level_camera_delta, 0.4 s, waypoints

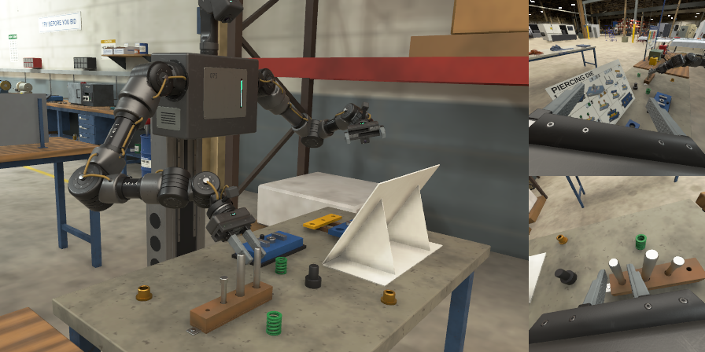R -10 398 991, 61 60 -52, -65 0 -76, 36. L 360 181 1571, -12 16 -98, -96 22 15, 110. Camera 506, 1 21 98, 100 -4 0

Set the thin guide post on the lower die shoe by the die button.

R510510491500500500490 L500500500500500500500
